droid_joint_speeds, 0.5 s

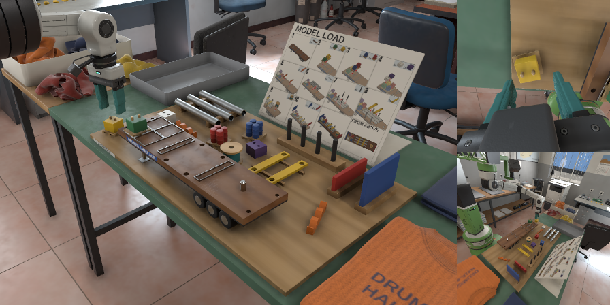R joints -78 78 99 85 -79 -80 -6, 758 268 97, 0 -1 -100, -5 -100 1, 58. Torso joints 445. Base. Camera -16 -606 606, 73 46 -51, 52 -85 -2

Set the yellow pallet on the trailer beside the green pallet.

[0.01, -0.04, 0.01, -0.09, 0.02, 0.02, 0.02, 0.38, 0.000, 0.000, 0.000, 0.000]
